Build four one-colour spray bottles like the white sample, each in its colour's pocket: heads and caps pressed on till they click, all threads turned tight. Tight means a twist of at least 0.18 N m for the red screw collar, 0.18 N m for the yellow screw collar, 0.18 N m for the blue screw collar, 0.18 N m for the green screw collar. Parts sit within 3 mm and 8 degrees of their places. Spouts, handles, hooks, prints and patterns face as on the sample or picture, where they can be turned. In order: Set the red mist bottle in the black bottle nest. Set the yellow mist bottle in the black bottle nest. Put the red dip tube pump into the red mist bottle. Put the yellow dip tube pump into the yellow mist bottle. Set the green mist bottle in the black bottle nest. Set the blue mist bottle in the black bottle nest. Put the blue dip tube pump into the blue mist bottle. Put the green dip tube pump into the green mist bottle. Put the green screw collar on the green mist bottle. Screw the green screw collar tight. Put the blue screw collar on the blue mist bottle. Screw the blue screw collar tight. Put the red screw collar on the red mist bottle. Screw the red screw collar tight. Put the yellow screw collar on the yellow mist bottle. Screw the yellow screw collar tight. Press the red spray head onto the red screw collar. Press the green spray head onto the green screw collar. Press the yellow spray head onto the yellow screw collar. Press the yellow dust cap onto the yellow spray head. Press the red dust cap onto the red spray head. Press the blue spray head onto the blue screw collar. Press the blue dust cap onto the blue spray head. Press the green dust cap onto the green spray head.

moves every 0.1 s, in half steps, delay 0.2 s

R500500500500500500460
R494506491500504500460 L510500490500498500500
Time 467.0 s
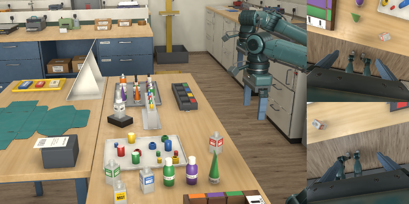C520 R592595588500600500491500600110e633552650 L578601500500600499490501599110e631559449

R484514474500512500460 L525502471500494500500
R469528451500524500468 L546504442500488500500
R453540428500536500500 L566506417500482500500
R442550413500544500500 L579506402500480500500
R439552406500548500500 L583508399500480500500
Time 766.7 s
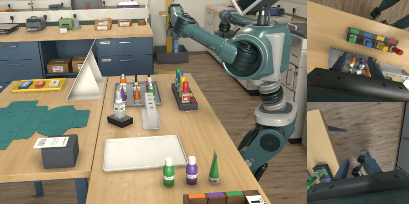C520 R603613758500600500599500515052e674581755 L526598706499600500510500401060e534553632

done
